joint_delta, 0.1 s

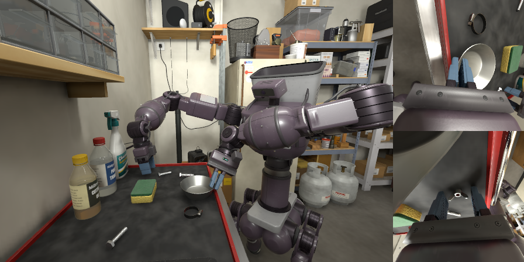R joints 115 74 -104 85 -62 73 -101, 711 -325 18, -11 14 -98, -78 -63 0, 50. L joints 120 45 -96 110 -120 71 -42, 673 -6 38, 60 -3 -80, 47 -80 38, 6. Torso joints 159. Camera 1099 297 329, -73 -65 -21, -66 75 -1

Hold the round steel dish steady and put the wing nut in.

R500499500500500500501484 L500500500500501499500499
